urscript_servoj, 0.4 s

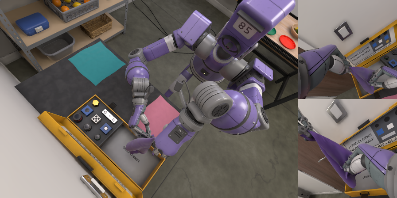R joints 78 31 -35 105 55 -48 83, 618 -3 1024, 11 94 -31, 99 -13 -6, 0, tips 13 43 124, 21 47 124, 6 50 127, -12 47 122. L joints 140 9 -68 57 64 -96 44, 653 28 1174, 0 0 -100, -100 -2 0, 0, tips 14 -43 124, 22 -49 125, 5 -50 125, -13 -47 122. Torso joints 349. Base. Camera 801 -24 1663, -44 -13 -89, -64 74 21
servoj([1.3682, 0.5472, -0.6134, 1.8247, 0.9684, -0.8350, 1.4406]) # right
rq_move(255) # right
set_thumb([0.013, 0.043, 0.124]) # right
set_index([0.021, 0.047, 0.124]) # right
set_middle([0.006, 0.050, 0.127]) # right
set_ring([-0.012, 0.047, 0.122]) # right
servoj([2.4485, 0.1630, -1.1835, 0.9955, 1.1096, -1.6686, 0.7603]) # left
rq_move(255) # left
set_thumb([0.014, -0.043, 0.124]) # left
set_index([0.022, -0.049, 0.125]) # left
set_middle([0.005, -0.050, 0.125]) # left
set_ring([-0.013, -0.047, 0.122]) # left
set_torso([0.349])
set_base([0.000, 0.000, 0.0000])

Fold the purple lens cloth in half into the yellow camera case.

rq_move(254) # right
set_thumb([0.019, 0.074, 0.108]) # right
set_index([0.019, 0.028, 0.116]) # right
set_middle([0.005, 0.037, 0.120]) # right
servoj([2.4489, 0.1624, -1.1839, 0.9946, 1.1093, -1.6690, 0.7597]) # left
set_thumb([0.019, -0.075, 0.108]) # left
set_index([0.018, -0.029, 0.116]) # left
set_middle([0.005, -0.041, 0.121]) # left
set_ring([-0.013, -0.048, 0.122]) # left
